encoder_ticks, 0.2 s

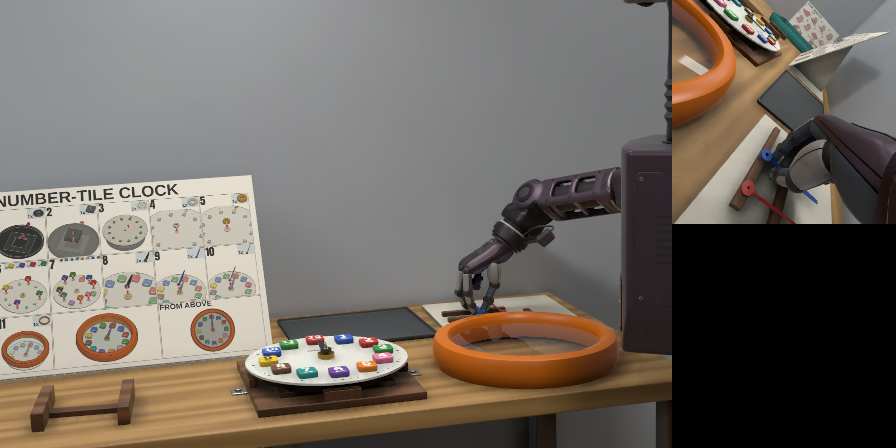R joints 55 78 -66 56 130 -59 -72, 455 -522 804, 6 4 -100, 84 54 7, 5, tips 13 30 104, 20 47 106, 5 47 106, -8 34 55, -18 33 49. Torso joints 561. Base. Camera -86 1244 1276, 40 -90 -17, -91 -40 -4
2678,2940,1296,2682,3525,1371,1230,5,13,30,104,20,47,106,5,47,106,-8,34,55,-18,33,49,561,0,0,2048

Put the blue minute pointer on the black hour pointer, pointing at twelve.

2686,2945,1299,2690,3516,1365,1241,1,13,33,105,20,46,105,5,46,105,-8,34,54,-18,33,49,561,0,0,2048
